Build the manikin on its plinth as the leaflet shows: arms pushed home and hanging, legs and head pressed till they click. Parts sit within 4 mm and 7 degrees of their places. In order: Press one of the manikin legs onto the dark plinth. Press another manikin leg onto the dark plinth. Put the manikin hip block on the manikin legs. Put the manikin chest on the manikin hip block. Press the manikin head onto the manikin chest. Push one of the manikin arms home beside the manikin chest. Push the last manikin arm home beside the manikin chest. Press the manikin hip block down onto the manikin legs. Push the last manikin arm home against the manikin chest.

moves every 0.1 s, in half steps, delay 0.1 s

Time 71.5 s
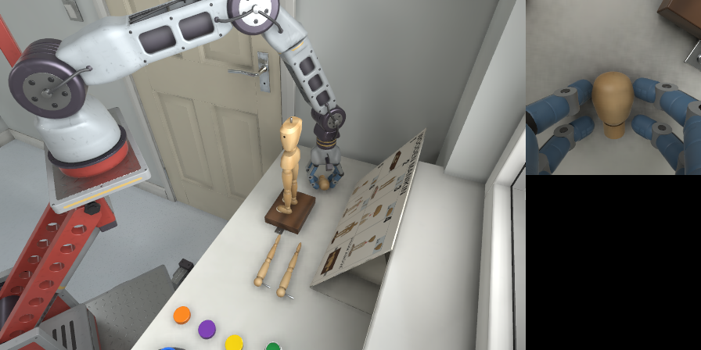C543 R537689445500600496400500498031t518476647i518524647m482524646r482475646e489545433

Rm500496500r500504500
Ri500500499m500496500r500504500
Rm500496500r500504500
Rm500496500r500504500
Rm500496500r500504500
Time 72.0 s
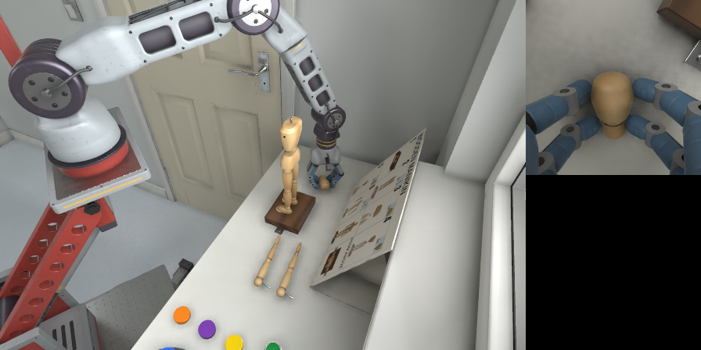C543 R537689445500600496400500498032t518475647i518524646m482518646r482480646e489545433

Rm500496500r500504500
Rt500501500i500499500m500499500r500501500
Rt500507498i500491498m500491497r500508497
Rt500513496i500483495m500483493r500516493
Rt500515495i500479492m500479490r500521491
Rt500511497i500485495m500484493r500515494
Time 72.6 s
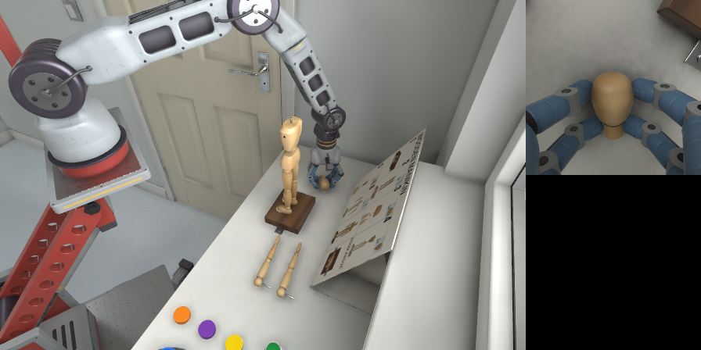C543 R537689445500600496400500498028t518477646i518522646m482515646r482484646e489545433

R500492500t500509497i500487495m500486494r500513495
R500482500i500487496
R499464498496498502500m500487495
R499446498492498506500
R498424496488500508500
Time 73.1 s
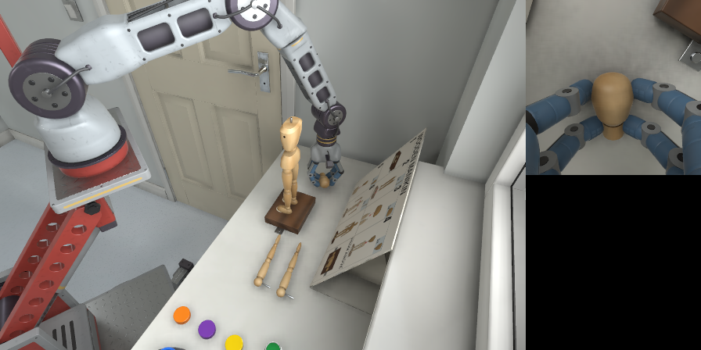C543 R537685445500600495400500497028t518477646i518521646m482514646r482484646e488542433

R496410491483500511500t500510497i500486495m500485494r500515495
R491398487475500513500
R491392482470500513500t500512496i500483494m500483493r500517493
R488390477468500512500t500513495i500481493m500481492r500519492
R486390476465502511500t500514495i500480492m500480491r500520491
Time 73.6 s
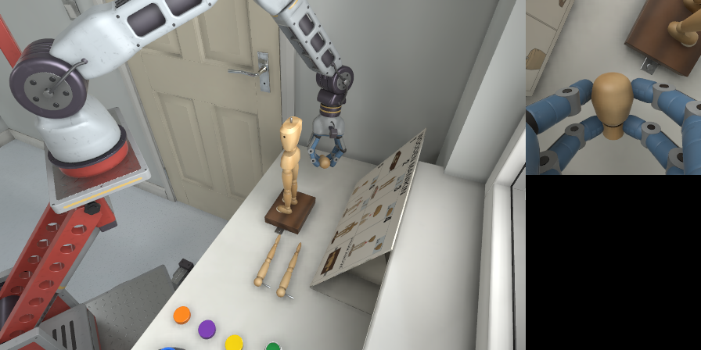C543 R536663442492598479400491498028t519478646i518521646m482514646r482484646e482527435

R483390475462502510500
R482390473462502505500
R479392472462502504500
R474394471458502501500
R470398471455502500500
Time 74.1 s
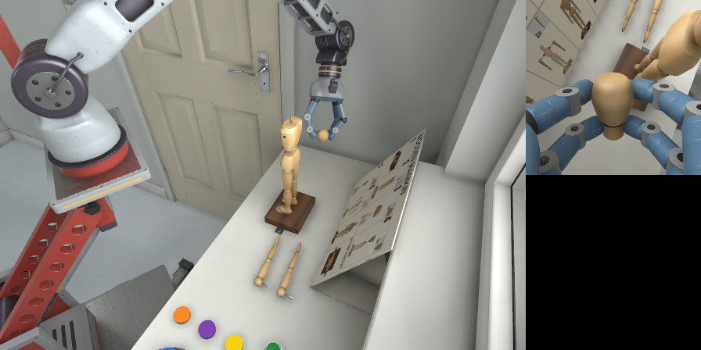C543 R531629434485584447401485504027t519478646i518521646m482514646r482484646e474514438

R465400471453500496500
R459412471451496496500
R452422471446494496500
R449438470443490493500
R445450471443488493500
